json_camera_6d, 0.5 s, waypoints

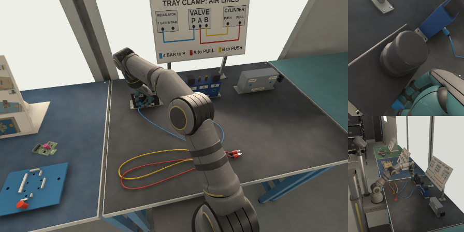R -146 -53 711, -41 67 62, 90 17 41, 6, tips 11 28 104, 19 48 105, 3 47 105. Base. Head -12 49. Camera 556, 0 -66 -75
{"arm": {"position": [-0.146, -0.053, 0.711], "rotation": [-0.168, -0.722, 0.671, 0.897, 0.170, 0.408], "gripper": 0.006, "thumb": [0.011, 0.028, 0.104], "index": [0.019, 0.048, 0.105], "middle": [0.003, 0.047, 0.105]}, "base": [0.000, 0.000, 0.000], "head": [-0.208, 0.854]}

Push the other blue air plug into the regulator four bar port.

{"arm": {"position": [-0.148, -0.059, 0.716], "rotation": [-0.142, -0.723, 0.676, 0.902, 0.187, 0.390], "gripper": 0.000, "thumb": [0.014, 0.044, 0.098], "index": [0.017, 0.038, 0.101], "middle": [0.004, 0.041, 0.103]}, "base": [0.000, 0.000, 0.000], "head": [-0.208, 0.854]}
